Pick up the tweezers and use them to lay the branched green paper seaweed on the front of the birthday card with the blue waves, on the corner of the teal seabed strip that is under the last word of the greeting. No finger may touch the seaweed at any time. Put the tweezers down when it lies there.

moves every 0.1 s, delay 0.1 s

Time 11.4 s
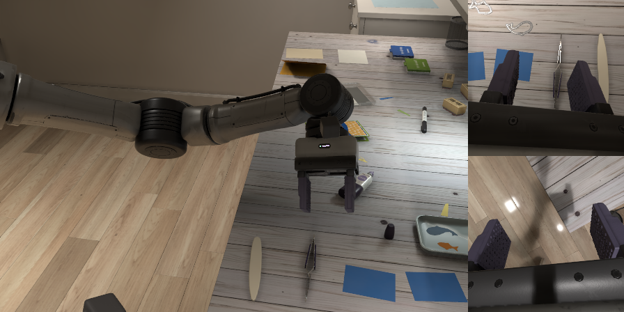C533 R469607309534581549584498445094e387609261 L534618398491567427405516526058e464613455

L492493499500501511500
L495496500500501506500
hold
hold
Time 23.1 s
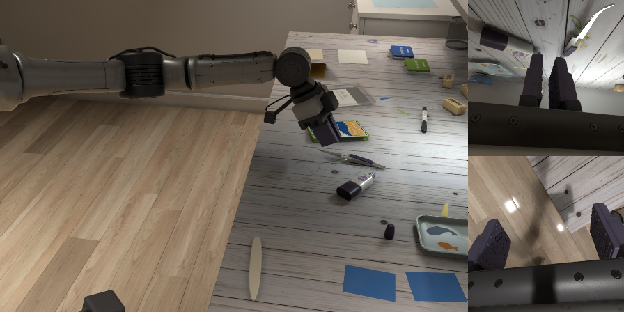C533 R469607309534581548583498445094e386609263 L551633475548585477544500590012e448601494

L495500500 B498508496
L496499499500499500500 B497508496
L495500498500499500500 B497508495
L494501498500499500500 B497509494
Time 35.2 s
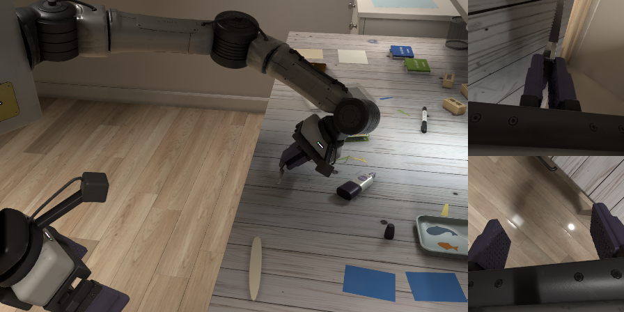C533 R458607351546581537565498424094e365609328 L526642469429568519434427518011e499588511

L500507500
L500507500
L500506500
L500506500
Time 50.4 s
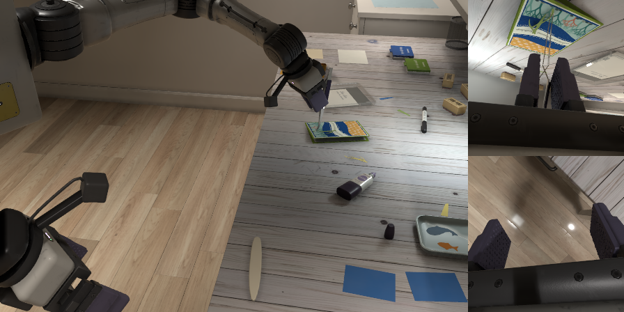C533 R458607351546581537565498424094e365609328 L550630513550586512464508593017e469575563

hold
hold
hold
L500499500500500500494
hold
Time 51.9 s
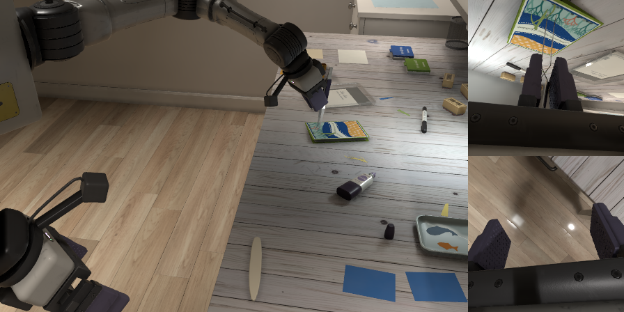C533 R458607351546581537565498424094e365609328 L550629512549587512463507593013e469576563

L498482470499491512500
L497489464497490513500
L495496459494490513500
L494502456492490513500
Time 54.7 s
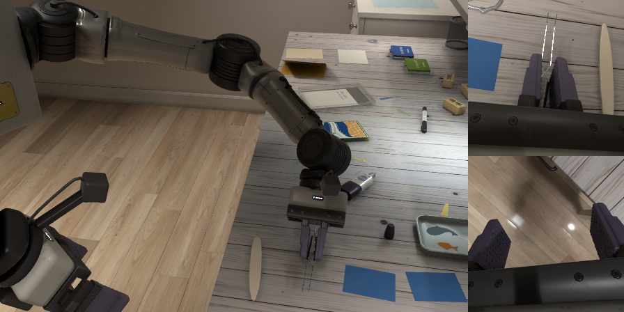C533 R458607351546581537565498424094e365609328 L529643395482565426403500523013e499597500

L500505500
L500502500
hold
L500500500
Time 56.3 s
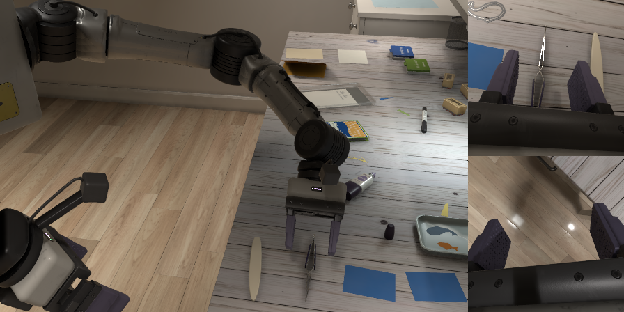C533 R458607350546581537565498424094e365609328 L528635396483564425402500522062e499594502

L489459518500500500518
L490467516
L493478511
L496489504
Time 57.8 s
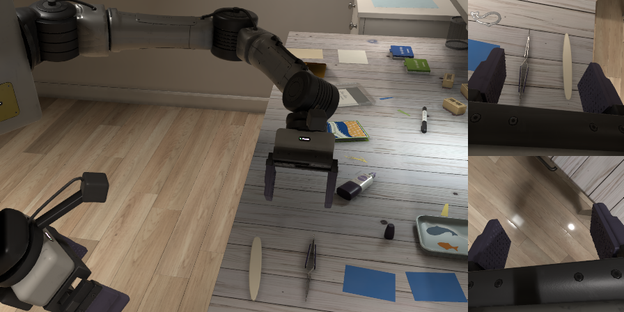C533 R458607351546581537565498424094e365609328 L524618404483564425402500522085e499585513

done
